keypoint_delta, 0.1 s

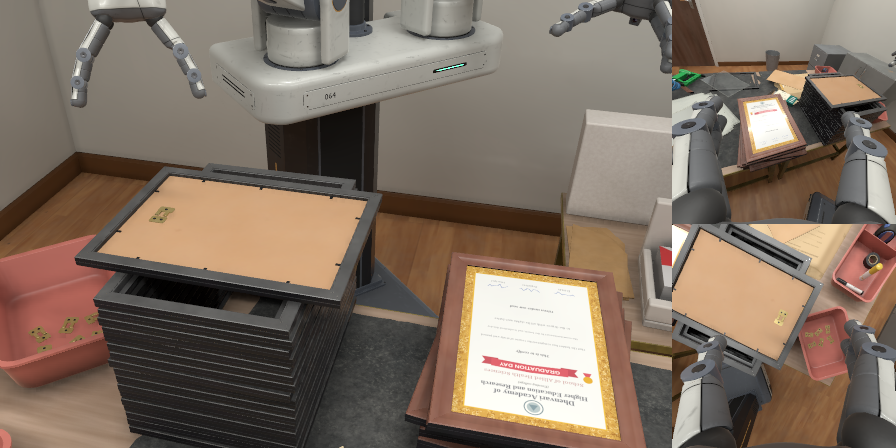R -254 322 789, 7 91 -41, -97 -3 -25, 126, tips 0 -75 146, 12 73 147, -12 73 147. L 370 288 864, -56 33 -76, -82 -9 57, 126, tips 0 75 145, 12 -74 147, -12 -74 147. Camera 730, 0 56 83, 100 1 0

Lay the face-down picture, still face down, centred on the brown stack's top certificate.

R491502500497489492525508509t500512500i500488500m500488500 L500500500
